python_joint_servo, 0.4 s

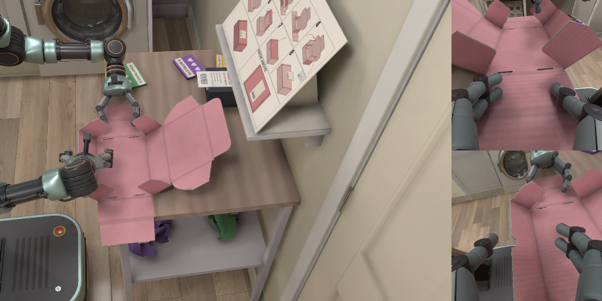R joints -17 -3 124 51 -100 20, 320 -42 890, 3 80 -61, 99 -10 -9, 82, tips 0 -50 146, 12 49 147, -12 49 147. L joints 1 17 85 81 -91 -12, 408 139 820, -2 -89 -45, -99 8 -11, 69, tips 0 44 146, 12 -42 146, -12 -43 147. Torso joints 734. Base. Camera 421 -941 1967, 20 62 -76, 98 -19 10
right.servo_j([-0.298, -0.055, 2.161, 0.886, -1.744, 0.349])
right.gripper.move(0.082)
right.move_thumb(0.000, -0.050, 0.146)
right.move_index(0.012, 0.049, 0.147)
right.move_middle(-0.012, 0.049, 0.147)
left.servo_j([0.010, 0.298, 1.477, 1.405, -1.580, -0.212])
left.gripper.move(0.069)
left.move_thumb(0.000, 0.044, 0.146)
left.move_index(0.012, -0.042, 0.146)
left.move_middle(-0.012, -0.043, 0.147)
torso.move(0.734)
base.move(0.000, 0.000, 0.000)

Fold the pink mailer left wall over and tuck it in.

right.servo_j([-0.267, -0.123, 1.954, 0.836, -1.650, 0.261])
right.gripper.move(0.083)
right.move_index(0.012, 0.050, 0.147)
right.move_middle(-0.012, 0.050, 0.147)
left.servo_j([-0.004, 0.289, 1.465, 1.370, -1.553, -0.247])
left.gripper.move(0.071)
left.move_thumb(0.000, 0.047, 0.146)
left.move_index(0.012, -0.043, 0.146)
left.move_middle(-0.012, -0.042, 0.147)
torso.move(0.733)
